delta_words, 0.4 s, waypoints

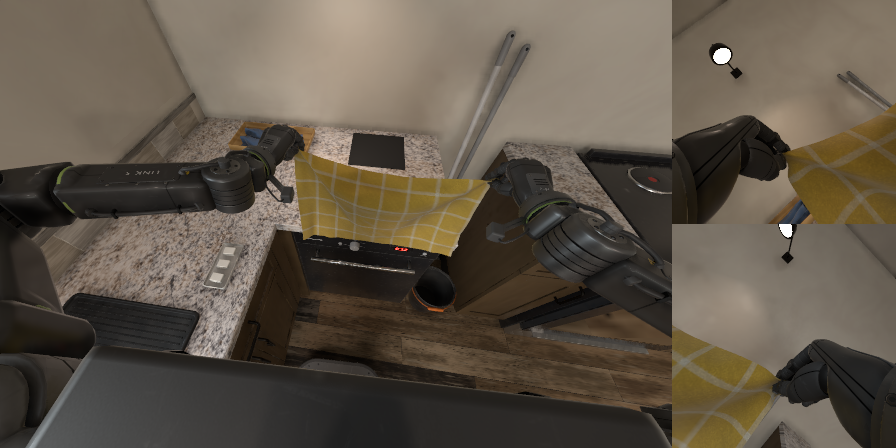R 316 316 334, 6 73 68, 6 -68 73, 0, tips 14 38 104, 19 44 106, 5 39 104, -10 39 102, -24 40 92. L -84 315 428, 25 73 63, -27 68 -68, 0, tips 11 -50 97, 18 -43 104, 2 -45 104, -10 -41 102, -23 -43 92. Base. Head 6 54. Camera 1567, 0 81 58, 100 0 0

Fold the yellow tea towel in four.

R left 1 down 21 tipaway 0t504533478i496476488m499493496r500500500l500500500 L right 1 down 21 tipaway 0t506486491i499514493m501508496r500500500l500500500 B500500500
